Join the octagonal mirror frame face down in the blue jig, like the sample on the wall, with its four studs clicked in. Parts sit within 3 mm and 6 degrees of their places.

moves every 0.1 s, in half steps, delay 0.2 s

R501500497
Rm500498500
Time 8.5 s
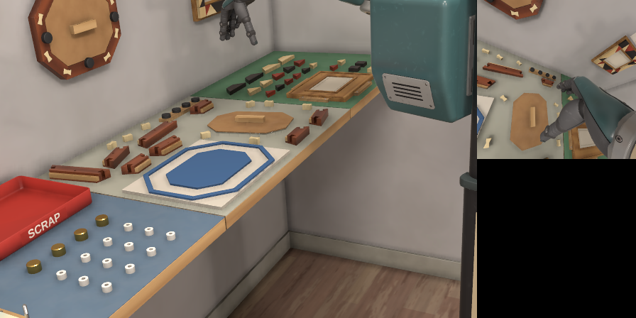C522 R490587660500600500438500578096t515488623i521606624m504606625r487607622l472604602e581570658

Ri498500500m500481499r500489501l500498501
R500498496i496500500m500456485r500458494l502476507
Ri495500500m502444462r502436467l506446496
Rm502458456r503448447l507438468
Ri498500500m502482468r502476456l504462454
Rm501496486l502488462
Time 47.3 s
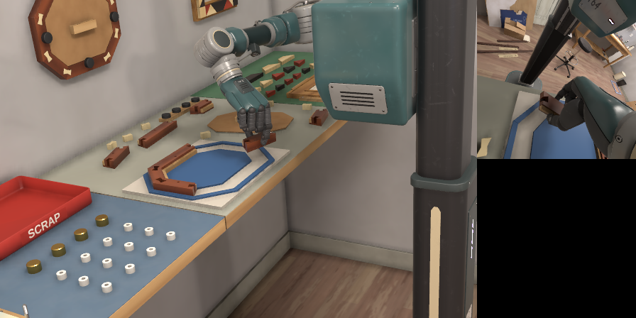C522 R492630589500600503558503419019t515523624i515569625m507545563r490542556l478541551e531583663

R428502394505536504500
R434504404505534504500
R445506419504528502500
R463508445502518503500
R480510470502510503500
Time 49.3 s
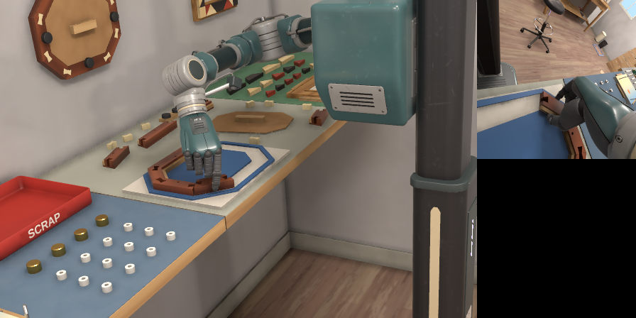C522 R471638559498600508526509404019t515523625i515569625m507545563r490542556l478542551e508587644

R500500493495500499500
R501502497488500495500
R500504500484500496500
R499504503486500496500
R500502500492500498500
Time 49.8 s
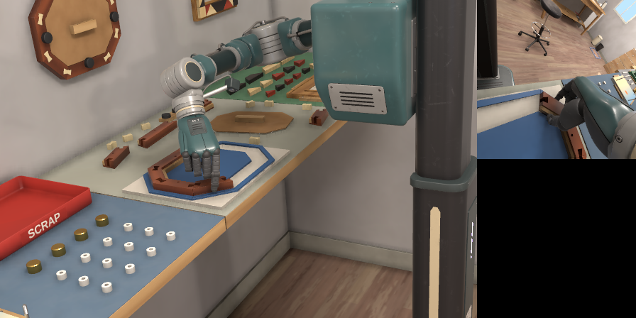C522 R470639558501600501526501403019t515522625i515568625m507545563r490542556l478542551e510590644

hold
hold
Rt500512497i502491498
Rt500504499i501497499
R499500498t500499500i500501500
Rt500499500
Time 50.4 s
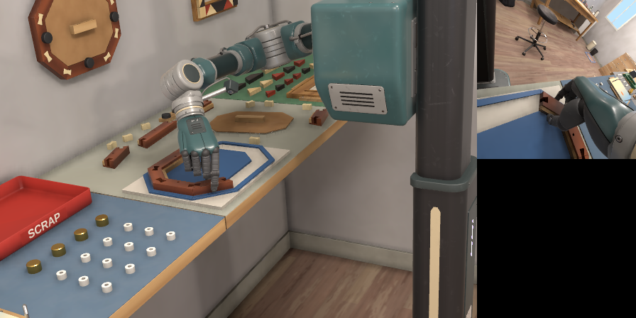C522 R470639559502600497526497404019t515522625i515568625m507545563r490542556l478542551e511592645

Rt500498500i500501500
Rt500498500i500502500
Rt500495500i500506500m500499502r500499501l500499501
Rt500495500i500506500m500499505r500499504
Rm500498507l501498505
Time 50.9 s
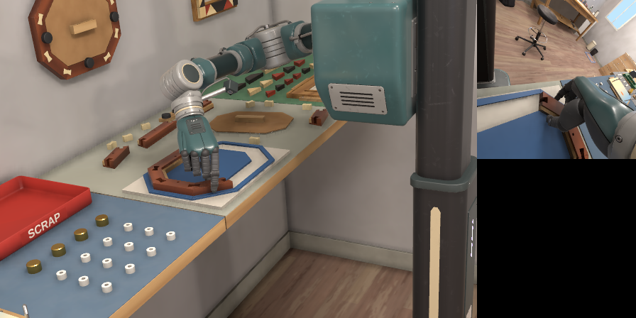C522 R470639559502600497526497404023t515519625i515571625m507545563r490542556l478542551e511592645

Rm500499507r500499507l501499504
Rt500501500m499500506l501498504
Rr500499505l500500504
Rt500502500m500500503r500500502l500500504
Rr500500502l500500502
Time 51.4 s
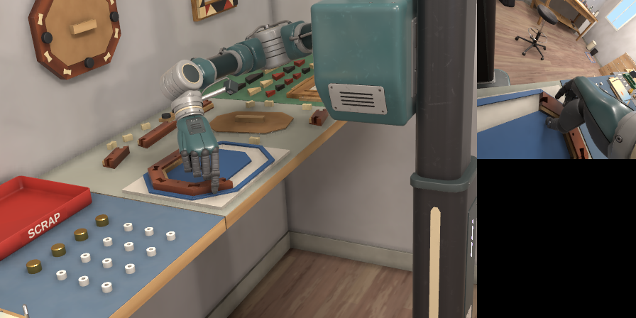C522 R470639559502600497526497404029t515515625i515576625m506543572r490540564l479539556e511592645

Rm500500501l500500501
hold
hold
R502486499t500500499i500502500
R502474499
R500468507500504500500t500499500
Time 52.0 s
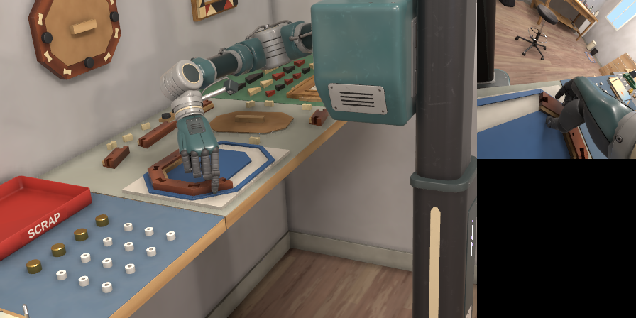C522 R470638559502600497526497404028t515517624i515577625m506543574r490540566l478539559e511591645

R501470521500512500500e516482523
R499480549500524500500e540484544
R496492579500538500500e563486560
R494500604500548500500
R494500615498554501500
